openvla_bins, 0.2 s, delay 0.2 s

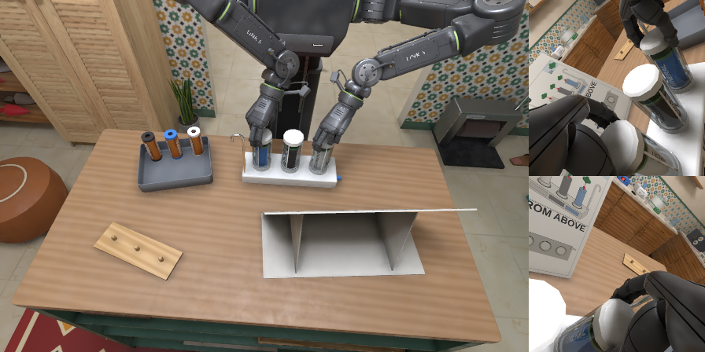R -3 -108 842, -2 59 80, -57 66 -50, 47, tips 4 10 104, 23 68 105, 8 71 105, -8 36 47, -18 35 43. L 170 -99 838, -2 59 80, 68 -58 45, 61, tips 13 -3 104, 20 -76 105, 5 -76 105, -8 -34 55, -18 -33 50. Base. Camera 775, 2 -59 -80

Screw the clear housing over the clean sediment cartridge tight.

128 128 128 128 128 128 101 128 128 128 128 128 128 128 128 128 128 128 128 128 128 128 128 128 128 128 128 128 168 128 123 128 128 132 128 128 132 128 128 128 128 128 128 128 128 128 128
